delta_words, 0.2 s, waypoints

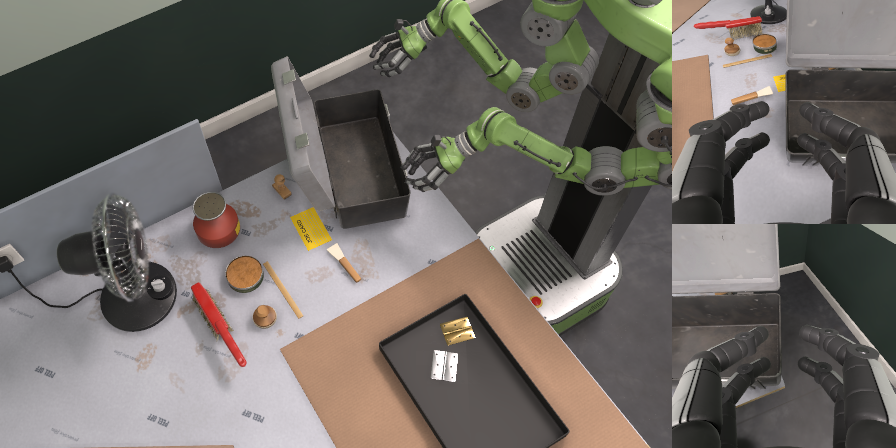R 41 1480 1454, -81 57 -14, -17 0 99, 30, tips 19 -23 147, 18 24 147, -18 23 146, -18 -23 147. L 113 1481 1050, -81 58 -14, -17 0 99, 29, tips 19 22 147, 18 -23 147, -18 -23 146, -18 23 147. Camera 2504, -5 85 52, 100 6 0

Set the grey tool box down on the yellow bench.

done
